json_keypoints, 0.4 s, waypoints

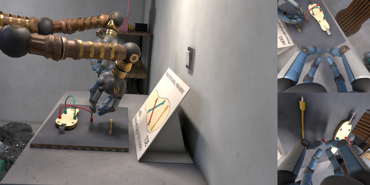R 794 -2 90, -43 20 -88, -73 50 47, 24, tips 0 -22 179, 22 0 179, 0 22 179, -22 0 179. L 775 282 211, -23 -41 -88, -92 -19 33, 30, tips 0 25 179, 24 0 179, 0 -25 179, -24 1 179. Camera 886 -1251 468, 6 97 -23, 100 -4 7
{"right": {"points": [845.1, -26.9, 196.2, 810.0, -13.4, 80.1, 778.1, 8.6, 100.6], "thumb": [0.0, -21.7, 178.9], "index": [21.7, -0.1, 178.8], "middle": [0.1, 21.8, 178.5], "ring": [-21.7, 0.1, 178.9]}, "left": {"points": [802.6, 330.9, 317.1, 751.7, 277.3, 219.5, 797.5, 286.6, 203.0], "thumb": [0.0, 24.7, 178.9], "index": [24.5, -0.1, 178.8], "middle": [-0.3, -24.5, 179.1], "ring": [-24.5, 0.6, 178.7]}}

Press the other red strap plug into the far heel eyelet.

{"right": {"points": [830.8, -19.1, 167.7, 796.1, -6.1, 51.4, 762.9, 15.1, 72.2], "thumb": [0.0, -22.0, 179.2], "index": [22.3, 0.0, 179.0], "middle": [0.1, 22.6, 179.1], "ring": [-22.5, -0.1, 179.0]}, "left": {"points": [802.6, 330.5, 317.3, 751.5, 276.8, 219.6, 797.6, 286.2, 203.1], "thumb": [0.0, 24.8, 178.9], "index": [24.7, 0.0, 179.2], "middle": [0.2, -24.5, 178.6], "ring": [-24.6, 0.5, 178.7]}}
